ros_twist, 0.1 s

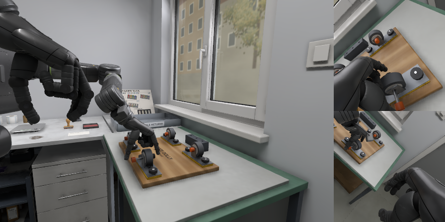R 423 -243 283, 0 0 -100, 82 57 0, 37, tips 15 21 124, 24 72 125, 6 73 125, -10 40 66, -22 39 59. L 526 69 87, 0 0 -100, -90 -43 0, 70, tips 15 11 123, 15 -104 124, 6 -44 74, -10 -40 66, -21 -39 59. Base. Camera 602 -524 335, 1 99 -15, 100 0 2

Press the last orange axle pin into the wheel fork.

right_twist: {linear: {x: 0.000, y: 0.000, z: 0.000}, angular: {x: 0.00, y: 0.00, z: 0.00}}
right_gripper: {position: 0.037}
right_thumb: {thumb_x: 0.000, thumb_y: 0.000, thumb_z: 0.000}
right_index: {index_x: 0.000, index_y: 0.000, index_z: 0.000}
right_middle: {middle_x: 0.000, middle_y: 0.000, middle_z: 0.000}
right_ring: {ring_x: 0.000, ring_y: 0.000, ring_z: 0.000}
right_little: {little_x: 0.000, little_y: 0.000, little_z: 0.000}
left_twist: {linear: {x: 0.000, y: 0.000, z: 0.000}, angular: {x: 0.00, y: 0.00, z: 0.00}}
left_gripper: {position: 0.070}
left_thumb: {thumb_x: 0.000, thumb_y: 0.000, thumb_z: 0.000}
left_index: {index_x: 0.000, index_y: 0.000, index_z: 0.000}
left_middle: {middle_x: 0.000, middle_y: 0.000, middle_z: 0.000}
left_ring: {ring_x: 0.000, ring_y: 0.000, ring_z: 0.000}
left_little: {little_x: 0.000, little_y: 0.000, little_z: 0.000}
cmd_vel: {linear: {x: 0.000, y: 0.000}, angular: {z: 0.00}}
